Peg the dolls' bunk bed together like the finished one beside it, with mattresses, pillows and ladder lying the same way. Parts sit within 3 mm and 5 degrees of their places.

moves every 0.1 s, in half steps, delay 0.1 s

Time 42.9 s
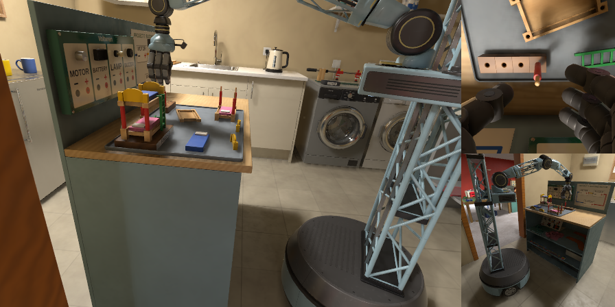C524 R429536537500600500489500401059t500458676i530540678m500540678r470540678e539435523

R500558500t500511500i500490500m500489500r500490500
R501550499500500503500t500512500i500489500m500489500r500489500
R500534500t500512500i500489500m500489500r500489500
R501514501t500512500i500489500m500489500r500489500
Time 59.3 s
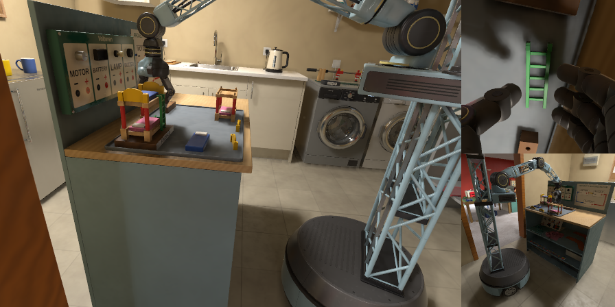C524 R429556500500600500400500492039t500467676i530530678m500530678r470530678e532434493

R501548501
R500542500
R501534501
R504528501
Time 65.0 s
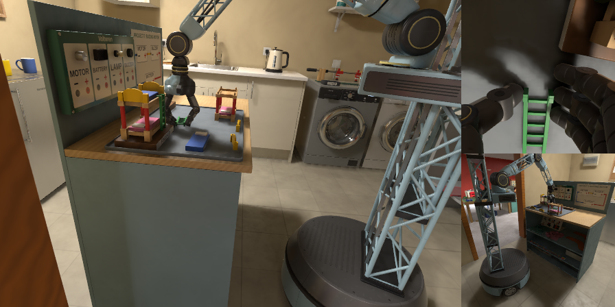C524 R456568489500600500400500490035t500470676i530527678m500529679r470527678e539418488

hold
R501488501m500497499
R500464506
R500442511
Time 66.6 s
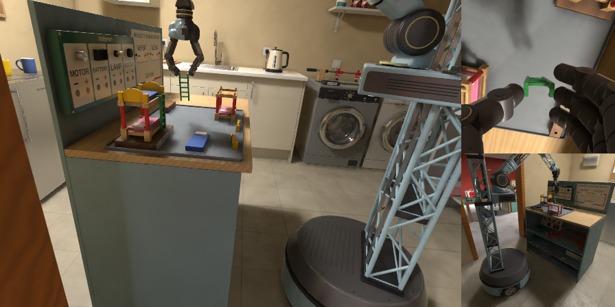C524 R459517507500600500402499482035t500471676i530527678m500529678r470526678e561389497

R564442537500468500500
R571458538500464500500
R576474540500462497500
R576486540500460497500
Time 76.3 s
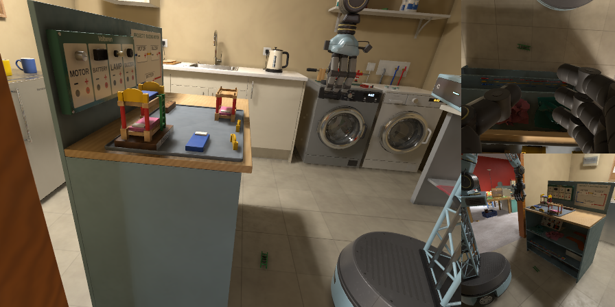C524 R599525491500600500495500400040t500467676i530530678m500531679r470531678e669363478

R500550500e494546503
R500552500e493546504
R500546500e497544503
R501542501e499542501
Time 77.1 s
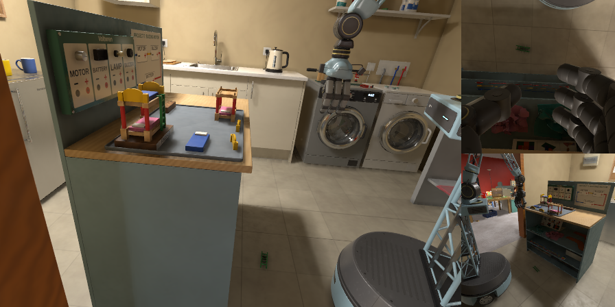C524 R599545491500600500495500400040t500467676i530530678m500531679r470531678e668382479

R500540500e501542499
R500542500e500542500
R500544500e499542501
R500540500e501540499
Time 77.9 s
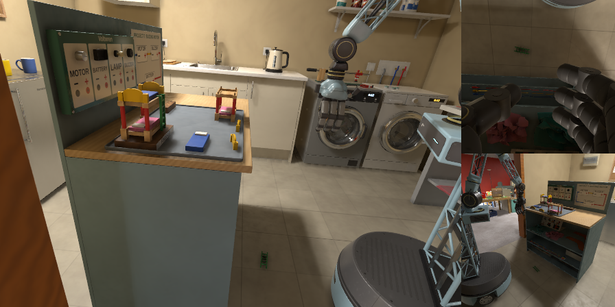C524 R599563491500600500495499400040t500467676i530530678m500531679r470531678e668400478

R500538500e501540499
R500540500e501540499
R500540500e500540500
R500538500e501540499
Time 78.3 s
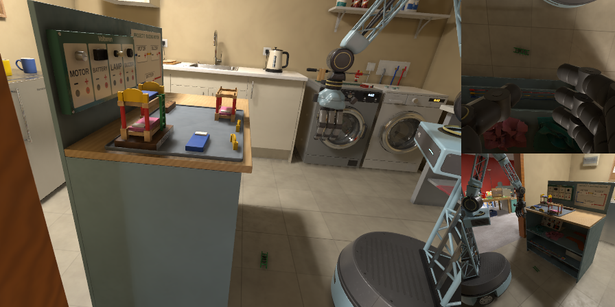C524 R599572491500600500495500400040t500467676i530530678m500531679r470531678e668409478

R500532500e507538496
R500522500e510532496
R500512500e506518497
hold
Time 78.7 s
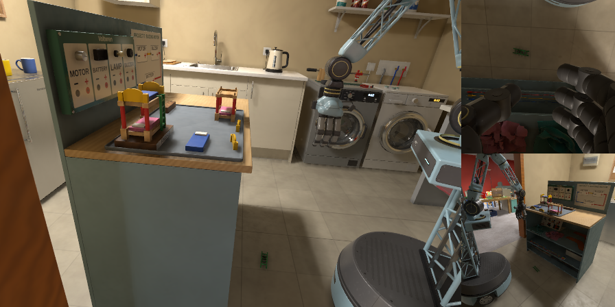C524 R599578491500600500495500400040t500467676i530530678m500531679r470531678e669417478

hold
R499512501500504500500t500499500i500501500m500501500r500501500
R494526503500508500500t500496500i500505500m500504500r500504500
R490546504500514500500
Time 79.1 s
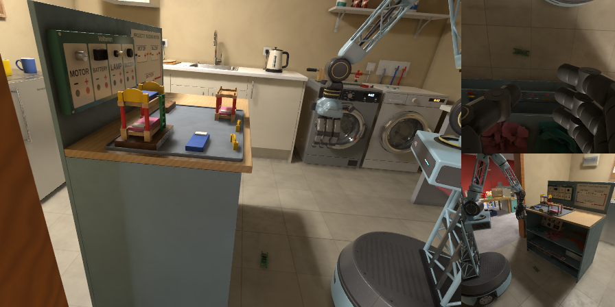C524 R599580491500600500493500400041t500467676i530531678m500531679r470532678e668418478

R486562509500520500500i500503500
R482584510500528500500t500498500
R478602515500534500500
R478612515500536500500
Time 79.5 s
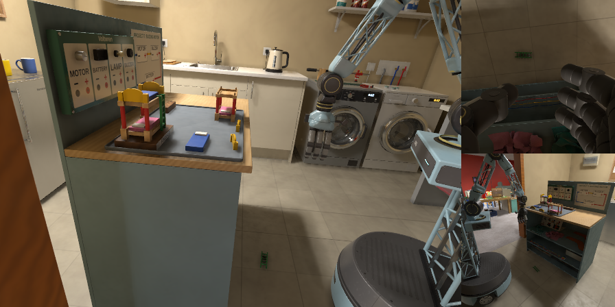C524 R596595493500600499476499403048t500463676i530535678m500535679r470535678e655424484

R478614515501536501500
R475614515501538501500
R475614515501538501500
R475612515501536501500
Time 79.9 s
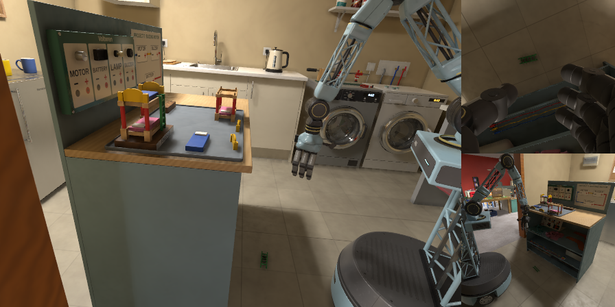C524 R590620496501600499450499414049t500463676i530535678m500535679r470535678e632440489

R475612515501536501500
R476614516501538501500
R476614516501538501500
R475612515501538501500
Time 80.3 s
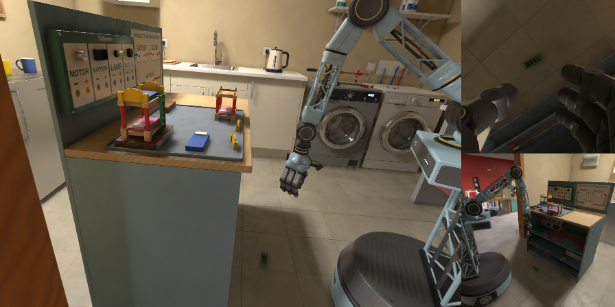C524 R585645499501600499428500431049t500463676i530535678m500535679r470535678e613460492

R475612515501538501500
R475612515501536501500
R476612513501536501500
R475614515500538503500
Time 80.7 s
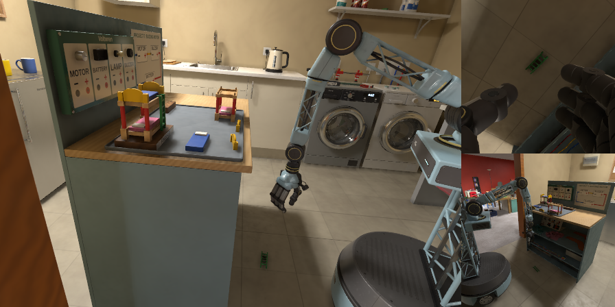C524 R579669502501600500411501454049t500463676i530535678m500535679r470535678e600483495

R475614515500538503500
R476612516501536501500
R478614515501536501500
R479616513501534501500
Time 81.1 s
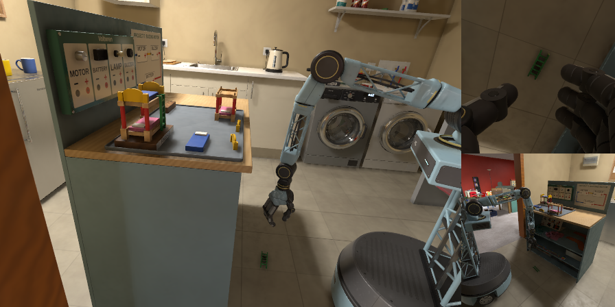C524 R574694505501600500402501480049t500463676i530535678m500535679r470535678e592508497

R480620512500530503500
R480624509501526504500
R483626509503522503500
R487624504501516501500
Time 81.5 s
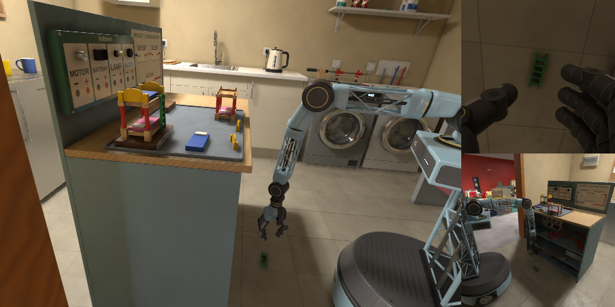C524 R569724508501600500400501504049t500463676i530535678m500535679r470535678e589542497

R490622504500512503500e513626487
R493618504500508503500e520624486
R497612500
R499594501
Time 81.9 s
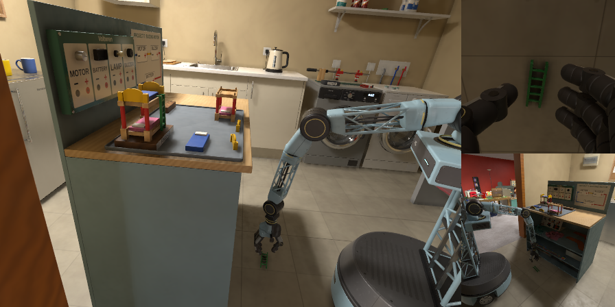C524 R568747509501600500401501511049t500463676i530535678m500535679r470535678e592563494

R500572500
R497542500
hold
hold
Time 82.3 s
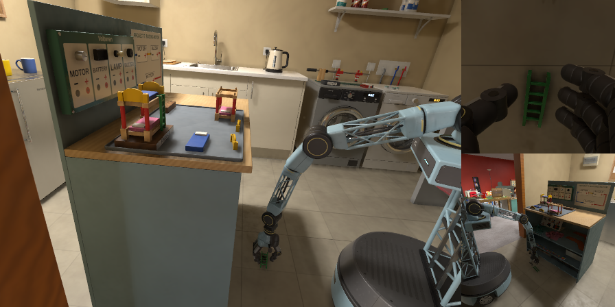C524 R568761509501600500401501511049t500463676i530535678m500535679r470535678e597581492

hold
R501504501
R501526501500502500500
R501542501
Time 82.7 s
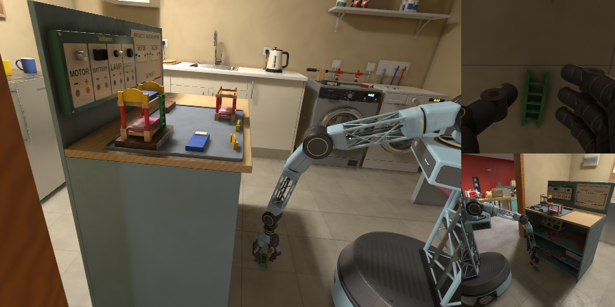C524 R568761509500600500401500511049t500463676i530535678m500535679r470535678e597581492

R500530500
R499508501
hold
hold
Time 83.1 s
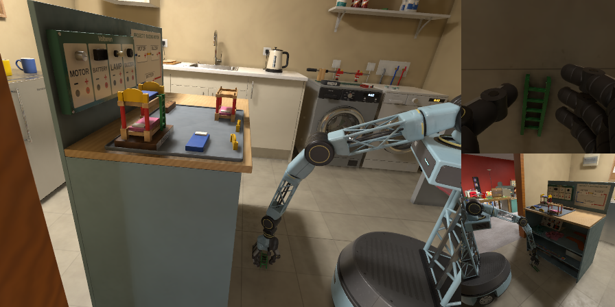C524 R568767509500600500401500511049t500463676i530535678m500535679r470535678e600588490

hold
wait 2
Re494496500
R500498500e490494504
Re487492507
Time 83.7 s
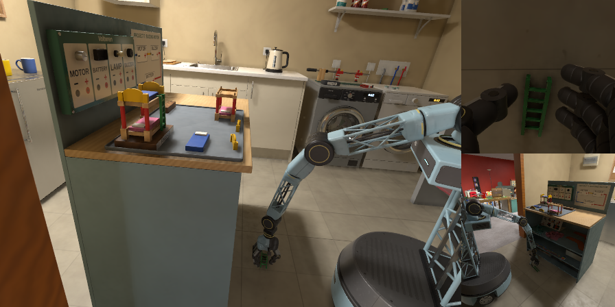C524 R568767509500600500401500511049t500463676i530535678m500535679r470535678e599588491

Re487492507
Re486494506
Re485494507
Re486494509
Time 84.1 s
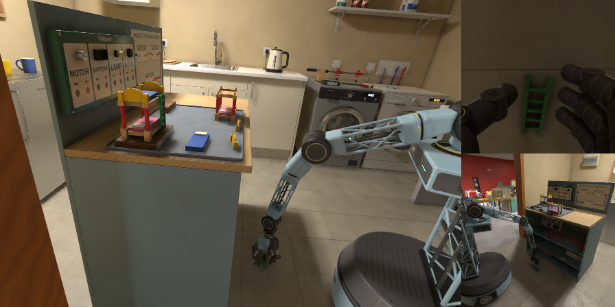C524 R568767509500600500401500511049t500463676i530535678m500535679r470535678e596586493

Re487494507
Re489496506
Re490498504
Re493500504
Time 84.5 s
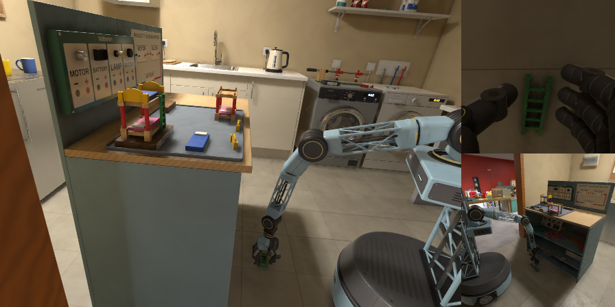C524 R568767509500600500401500511049t500463676i530535678m500535679r470535678e594586494

R500502500e494500503
hold
hold
hold
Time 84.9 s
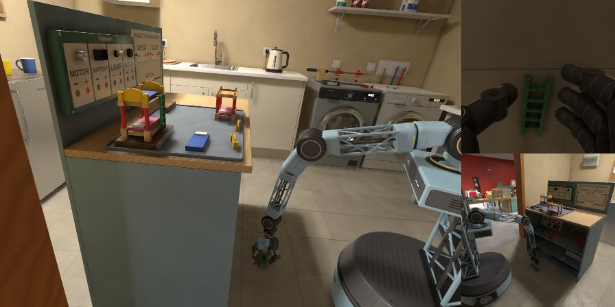C524 R568767509500600500401500511049t500463676i530535678m500535679r470535678e592585495

hold
hold
R500504500
R497520500501502501500
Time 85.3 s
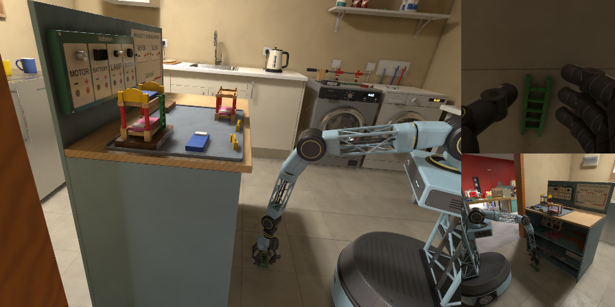C524 R568767509500600500401500511049t500463676i530535678m500535679r470535678e592585495

R497536500
R500538500
R499530501
R500516500
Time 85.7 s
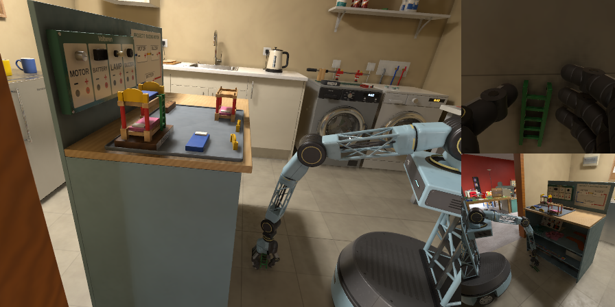C524 R568773509500600500401500512049t500463676i530535678m500535679r470535678e594592493

hold
R500500500
hold
Rt500502500i500498500m500497500r500498500
Rt500505500i500495500m500494500r500494500
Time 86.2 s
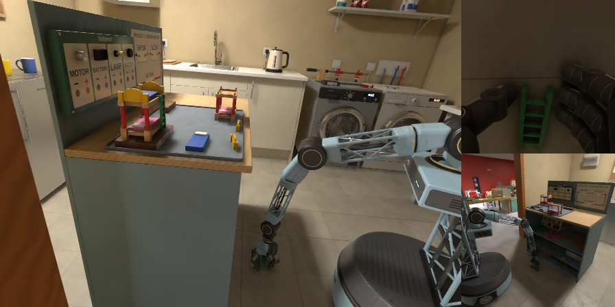C524 R568775509500600500401500512049t500463676i530535678m500535678r470535678e595594493

Rt500505500
Rt500505500i500495500m500494500r500494500
Rt500505500i500495500r500496500
Rt500502500i500499500m500499500r500499500
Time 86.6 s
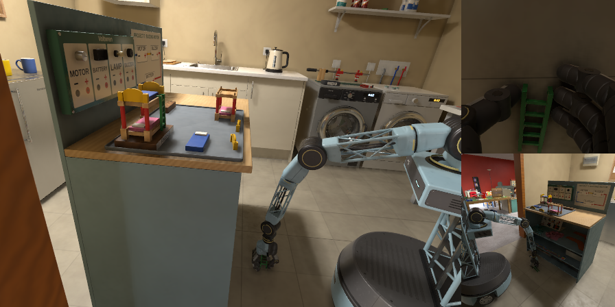C524 R568775509500600500401500512036t500468676i530528678m500528679r470528678e595594493

Rm500499500
Rt500502499i500499500m500497499r500499500
Ri500499500
hold
hold
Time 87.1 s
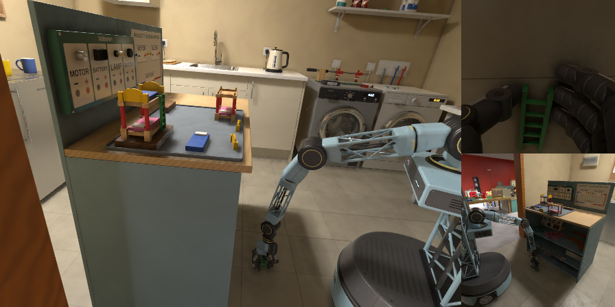C524 R568775509500600500401500512035t500469676i530527678m500528678r470527678e595594493

R501478504
R502454507
R502440513
R504438515
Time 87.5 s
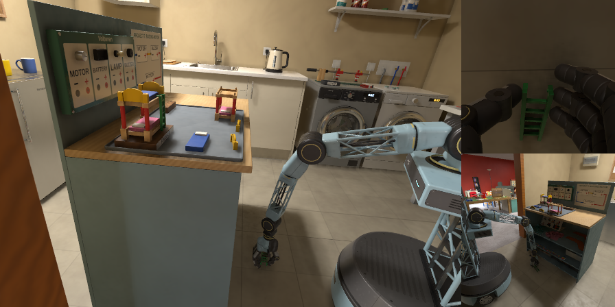C524 R568767511499600501401499512035t500469676i530527678m500528678r470527678e593586496

R505438524
R505440532
R506444537
R508446538
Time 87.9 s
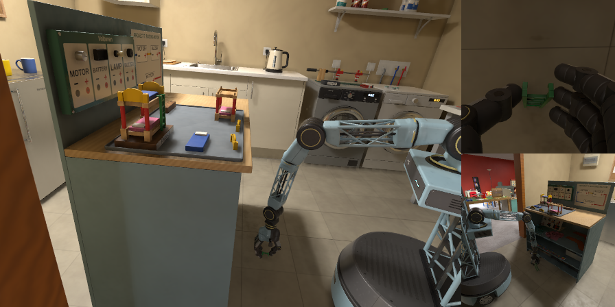C524 R569755516499600501401499512035t500469676i530527678m500528678r470526678e592575500

R508446535
R506444534
R505448527
R505456521
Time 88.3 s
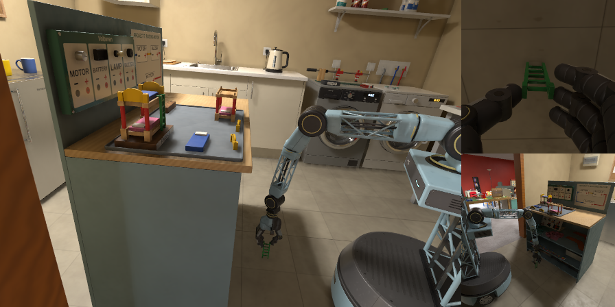C524 R570743523499600501401499512035t500469676i530527678m500528678r470526678e594563507

R502474510
R500492503
hold
hold
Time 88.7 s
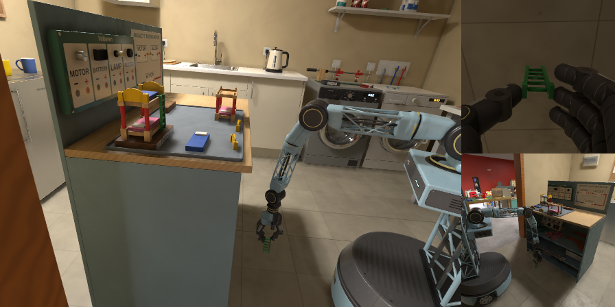C524 R571739525500600500401499512035t500469676i530527678m500528678r470526678e594557509

R500488500500504500500
R501476501500508500500
R503462503500512500500
R504452504499516499500
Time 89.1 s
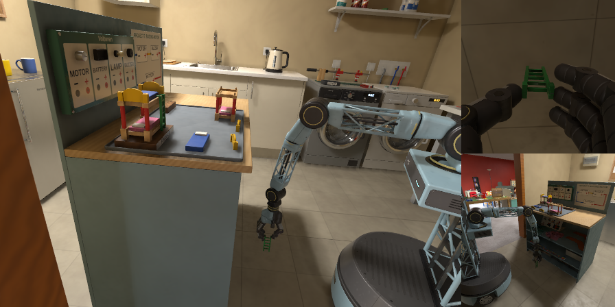C524 R571735526499600501401499516035t500469676i530527678m500528678r470526678e594555509

R506430506500522500500
R506414506500528500500
R506406506500530500500
R509408506499530499500
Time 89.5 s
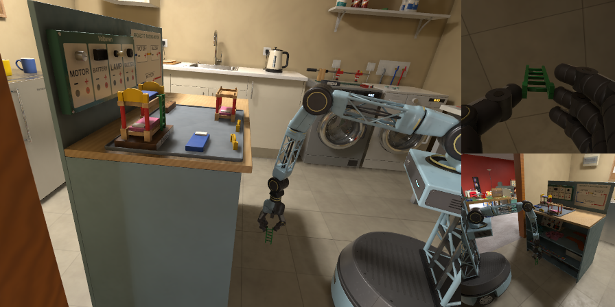C524 R572719527499600501406499534035t500469676i530527678m500528678r470526678e595540508

R509408506499530499500
R507406507499530499500
R507406507499530499500e512416473
R506408506499530499500e512420467
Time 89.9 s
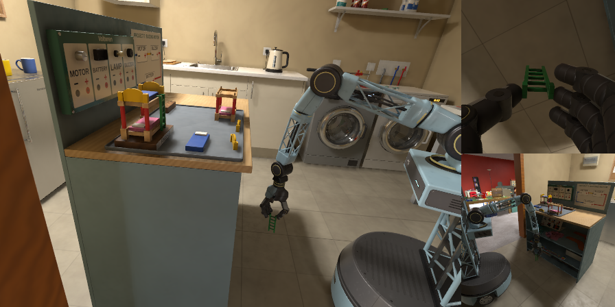C524 R574699528499600500416499554035t500469676i530527678m500528678r470526678e598521506

R506408506500528500500e514422463
R507406507500528500500e516422460
R507406507500530497500e518424459
R507408507500530497500e519428454
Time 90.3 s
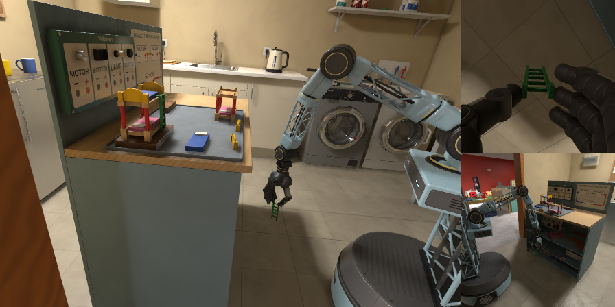C524 R576678529499600500430499571035t500469676i530527678m500528678r470526678e602503499

R509408506499530499500e519432452
R507408507500530500500e523432450
R507406507500530500500
R507408507500530497500
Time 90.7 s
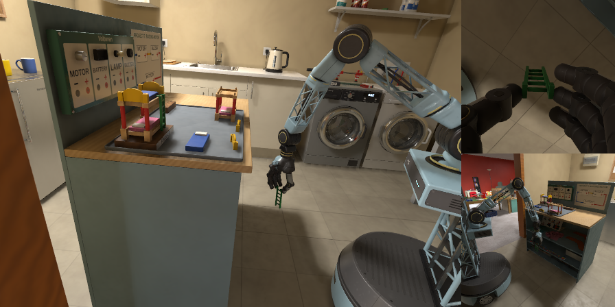C524 R578655531499600500451499587035t500469676i530527678m500528678r470526678e609483487

R507408507500530497500
R506408506500528500500
R507406507500528500500
R507406507499530499500
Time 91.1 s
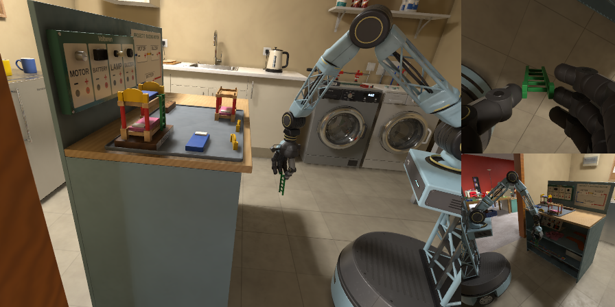C524 R579637532499600500469499595035t500469676i530527678m500528678r470526678e614474479

R506408506500530497500
R507410507500530497500
R506414506500528500500e529464456
R506424506500524500500
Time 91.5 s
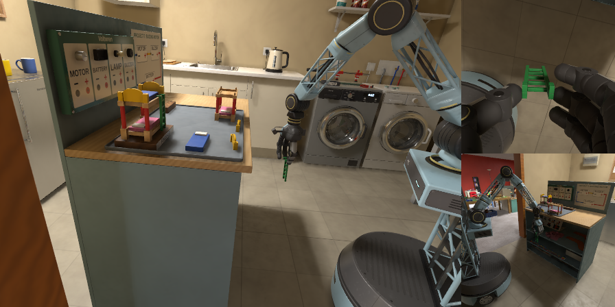C524 R580617533500600500491500600035t500469676i530527678m500528678r470526678e621463469

R506448503500516497500
R503472503500508497500
R500484503500506500500
R500484503500506500500
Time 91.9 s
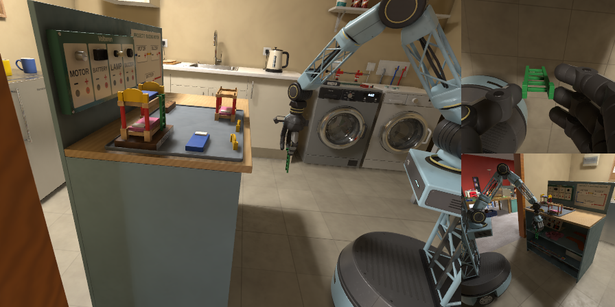C524 R581607534500600500503500600035t500469676i530527678m500528678r470526678e626458463

R501490501
R500496500
hold
hold
